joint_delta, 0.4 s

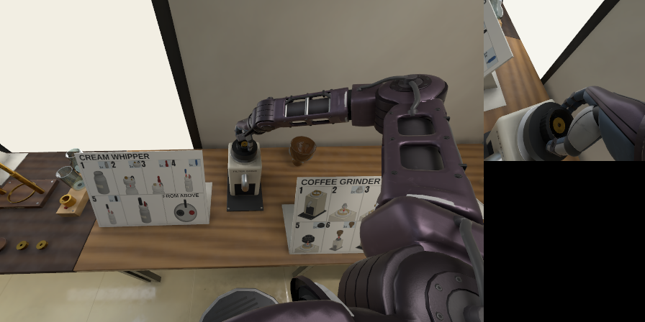R joints 94 53 -117 99 54 -41 60, 557 -215 269, -1 0 -100, 99 14 -1, 50, tips 12 8 105, 20 71 105, 5 71 105, -9 34 48, -18 34 44. Torso joints 782. Base. Head -22 51. Camera 122 -31 757, 58 -23 -78, -37 -93 0

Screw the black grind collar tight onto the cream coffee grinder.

R472402534496444177967484t504541487i498479496m500477494r500500500l500501499 T503 B500500500
